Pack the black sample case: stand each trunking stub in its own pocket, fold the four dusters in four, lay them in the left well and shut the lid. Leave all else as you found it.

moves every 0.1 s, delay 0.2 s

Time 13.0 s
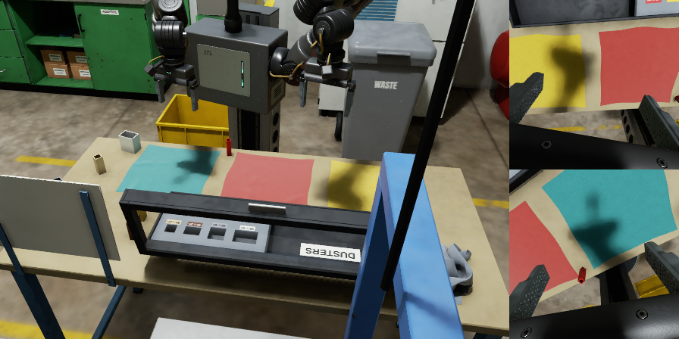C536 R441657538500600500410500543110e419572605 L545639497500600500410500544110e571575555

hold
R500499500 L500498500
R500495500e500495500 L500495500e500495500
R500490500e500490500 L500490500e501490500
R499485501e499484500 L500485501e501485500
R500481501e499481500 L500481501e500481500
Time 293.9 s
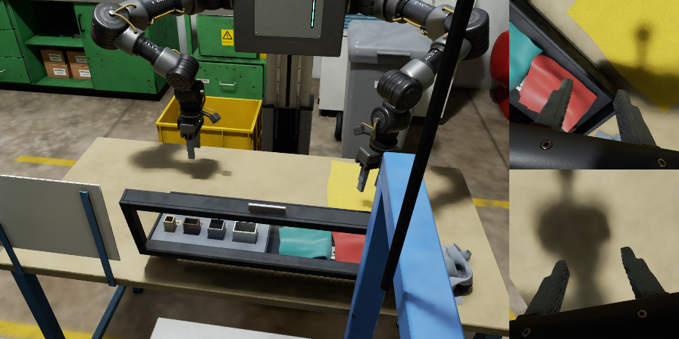C536 R450702540499600495485495401060e398599546 L579691482491600496590510542052e632594511

L493512524502483499500
L492514524501483499503
L493515524501483499500e493512498
L493515524502482499500e493512498
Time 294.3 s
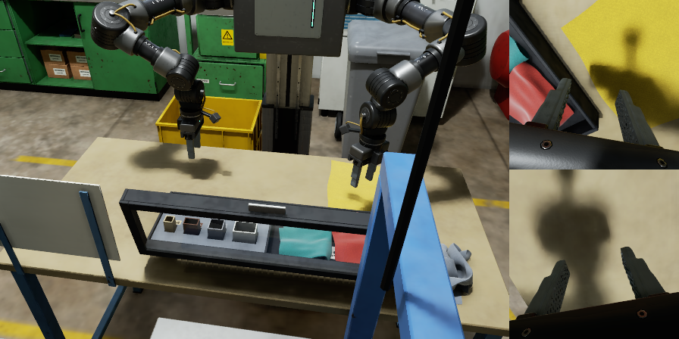C536 R450701540499600495485494401060e398599546 L576695492495600496577506563055e630599511

L493514524502482499500e492513498
L493514523501483499503e492512498
L493515523501483500500
L493515524501483500500
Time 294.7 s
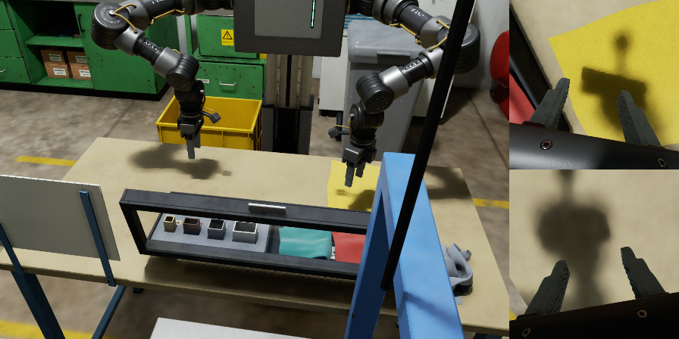C536 R450701540499600495485494401060e398599546 L573701502497600497559504581058e627604510

L493515524502483499500
L493514523502483499500
L493514523501483499500
L493515522501484499503
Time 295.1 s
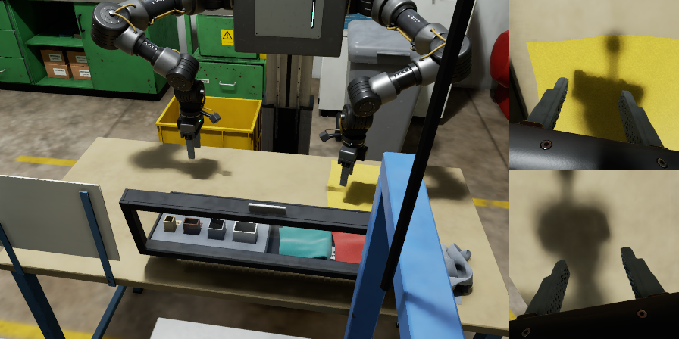C536 R450701540499600494485494401060e398599546 L570708512499600499537502593058e623610510

L495517517501488499500
L497518511501492500500
L499518506500496500500
L500518502
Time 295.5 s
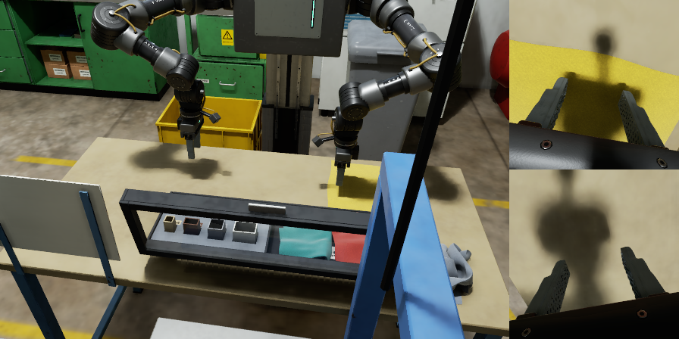C536 R450701540499600494485494401060e398599546 L567714520500600500517500598061e620618510

L500514501
L500509500
L500504500
hold
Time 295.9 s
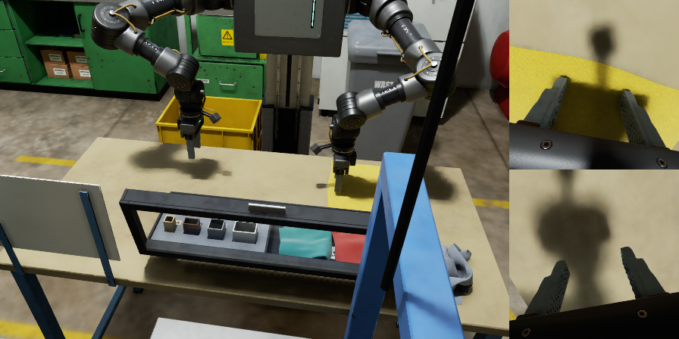C536 R450701540499600495485494401060e398599546 L567721521500600500515500599061e619622511

hold
L500500500
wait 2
L500501500
hold
L500501500
L500502500500500500497
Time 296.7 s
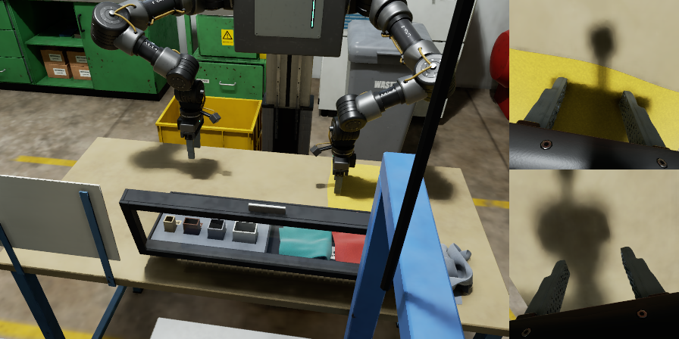C536 R450701540499600494485494401060e398599546 L567722521500600500515500599061e619622512

hold
L498501500
L495501501
L489501502
L484501503
L479501504
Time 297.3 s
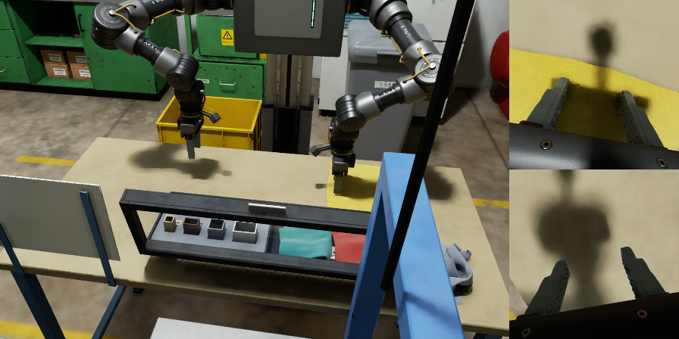C536 R450701540499600494485494401060e398599546 L566722521500600500515500599058e617623511

L475501504500500500503
L470501505
L466501506
L463501507
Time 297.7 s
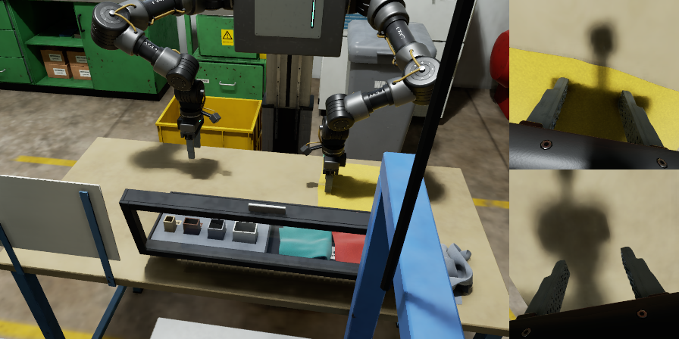C536 R450701540499600494485494401060e398599546 L555722522500600500515500599061e607625510

L462501506500500500497
L461501507
L461501507
L461501507
